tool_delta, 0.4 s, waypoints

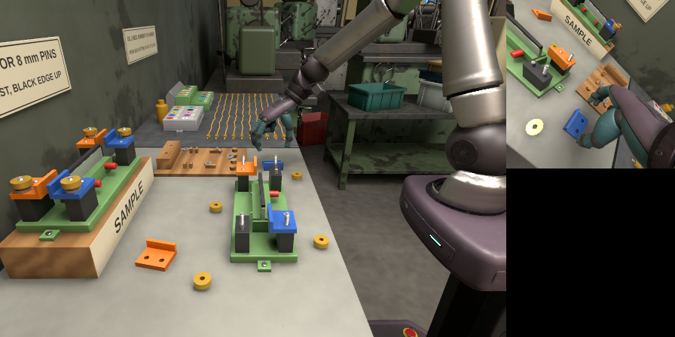R 61 333 837, 0 100 0, -98 0 -21, 69, tips 15 5 124, 23 89 125, 6 89 125, -10 40 66, -22 39 59. Base. Camera 408, 0 44 90, 100 -1 0

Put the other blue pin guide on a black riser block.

R497497563500500516501t500500500i500500500m500501500r500500500l500500500 B500500500
